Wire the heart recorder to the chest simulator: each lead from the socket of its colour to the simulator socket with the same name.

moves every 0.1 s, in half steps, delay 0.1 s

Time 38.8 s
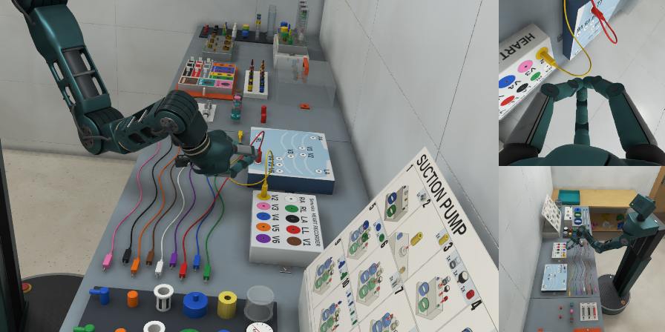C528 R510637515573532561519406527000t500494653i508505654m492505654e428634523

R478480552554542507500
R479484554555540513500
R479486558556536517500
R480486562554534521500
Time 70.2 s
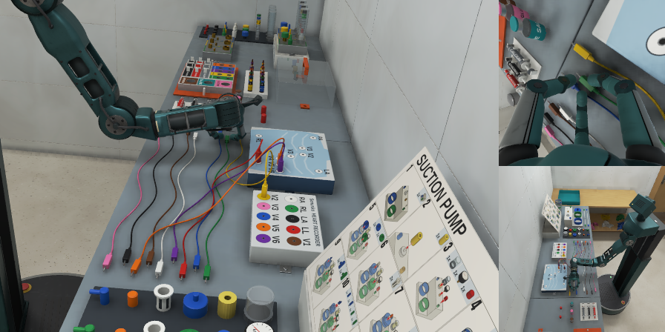C528 R499669609502581559497559419022t500481652i517510653m483510652e431640558

R500518500t500505500i496497500m503498500
R500514500t500505500i496497500
R500512500t500505500i496498500m503498501
Rt500505500i501501500m498501501
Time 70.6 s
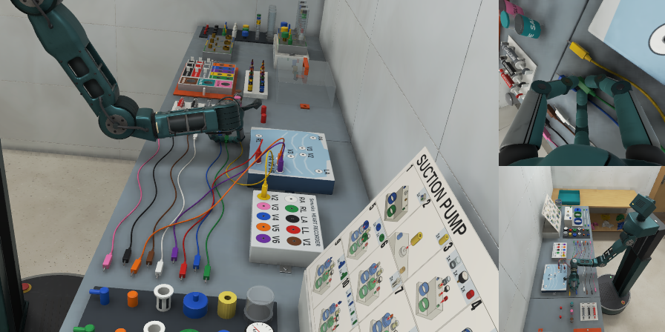C528 R499671608502581559498559419013t500486652i512507652m486508651e432639558

R500512500t500505500
Rt500505500
R500512500t500503498i496498498m503498499
Rt500505497i493496497m506496498
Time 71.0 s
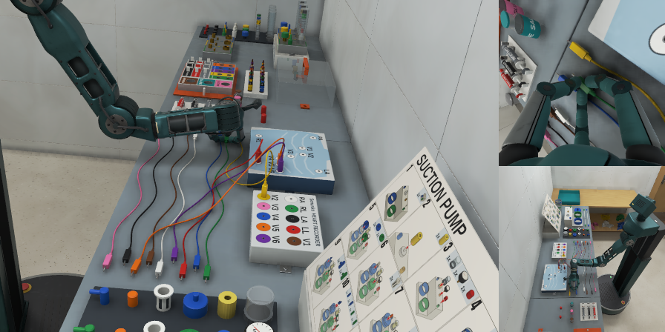C528 R499671608502581559498559419011t500490653i513507652m486508651e432639558

R500508500
R500500500t500506497
R500488500t500506497i492496497m507496497
R500476500t500506497i491495496
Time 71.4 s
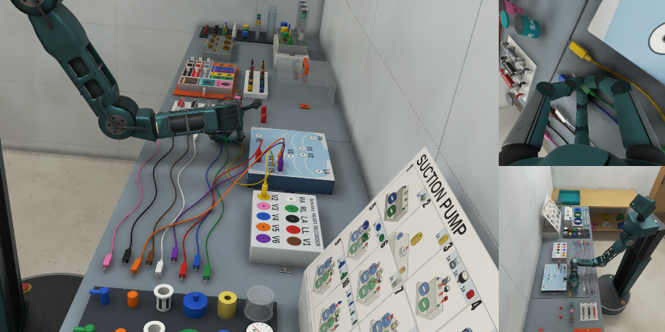C528 R499671608502581559498559419007t500493651i512507652m487507651e432640558

R500468500t500504498i490494495m509495496
R500470500t500504498i489494494m510494495
R500480500t500504498i488493494m511494494
Rt500505497i487493492m512493493
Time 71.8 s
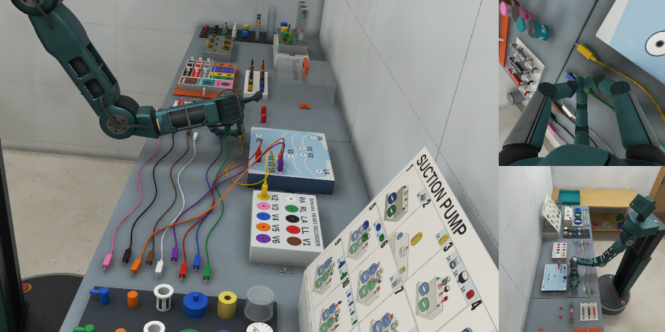C528 R499665608502581558498558419005t500496650i511506652m487507652e432639558

Rt500505497i486492492m513492493
Rt500505497i485492491m514492492
R500498500t500506497i484491490m515491491
R504490499496500499500i483490489m516491490
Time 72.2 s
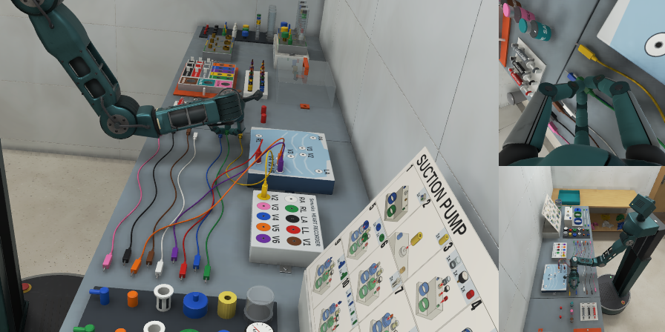C528 R499665608502581558498558419003t500497649i511506652m488507652e432639558

R510480498491500497500t500506496i482490488m517490489
R514474500485496496500t500506496i481489487m519490488
R514472500477494498500t500507496i480489487m519489488
R516470499471494497500t500507496i479489486m521489487
